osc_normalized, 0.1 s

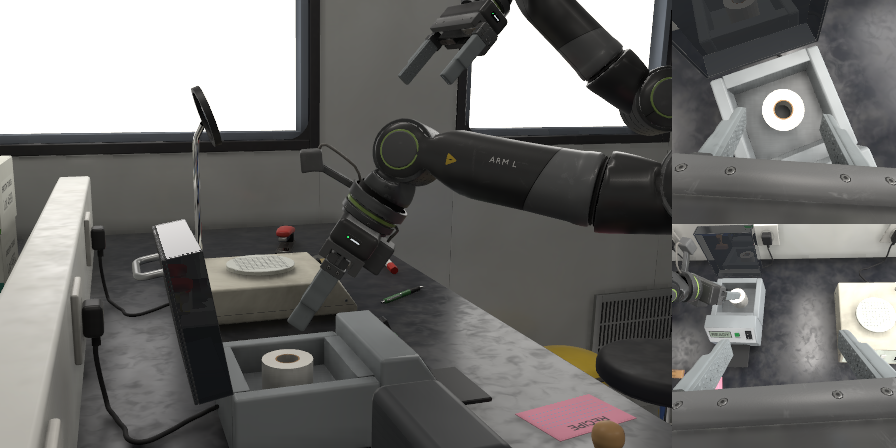R 626 86 417, 42 53 -73, 78 -63 -1, 110. L 645 404 154, 50 19 -84, 34 -94 0, 76. Camera 262 1075 404, 45 -87 -20, -89 -46 1

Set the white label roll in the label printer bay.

[0.000, 0.000, 0.000, 0.000, 0.000, 0.000, -1.00, -0.083, -0.025, 0.085, 0.022, -0.042, -0.001, -0.39]
